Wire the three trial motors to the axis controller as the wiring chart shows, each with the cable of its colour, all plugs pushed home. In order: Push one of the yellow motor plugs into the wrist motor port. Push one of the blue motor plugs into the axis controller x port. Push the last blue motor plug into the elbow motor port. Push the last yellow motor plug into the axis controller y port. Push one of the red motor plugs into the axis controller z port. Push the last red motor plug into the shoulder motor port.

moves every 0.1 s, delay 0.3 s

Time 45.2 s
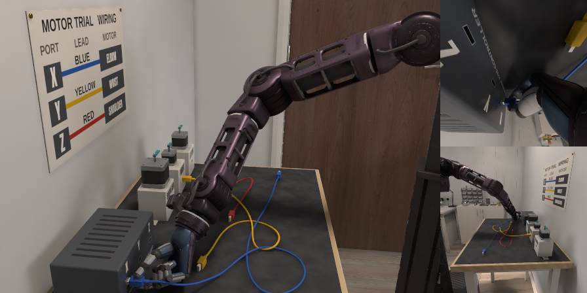C519 R467608399422506438526594477000t508533603i513550605m506537554r492533549l483532545e528541471

hold
R495498500502501503500
R499499500505501505500
R502499499505501506500
R503500499504500505500
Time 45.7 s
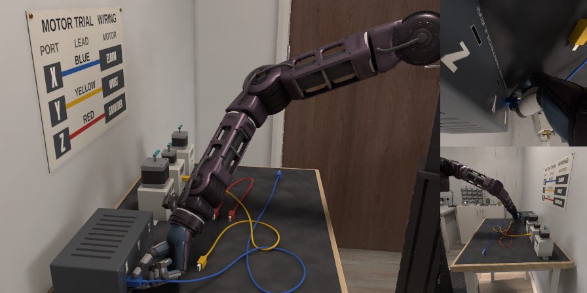C519 R465608399422507438528593475000t506535602i513552606m506537554r492533549l483532545e527540470

R503500499503500503500
hold
hold
hold
hold
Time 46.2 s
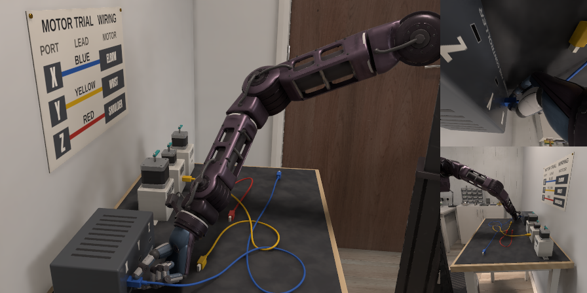C519 R466608399421506439522596481000t508534603i514551606m506537554r492533549l483532545e527541470

hold
R502500500
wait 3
Rt505487501i499504499m500500504r500501508l500500503
Rt506485501i498508499r499502507
R502499501t506484501i498509500
Rt502493501m500500502r500500502l500500501
Rt499501500i500501500m500500502r500499500l500500501
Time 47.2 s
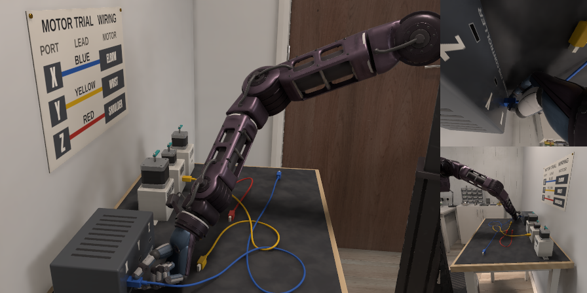C519 R466609399421506439521596482000t509531603i514550605m506536555r492533550l483532546e527541470

R501499500i500498500
R505499506t499503500m500500502l500501501
R510498517
R514489523m499500502
R515475519
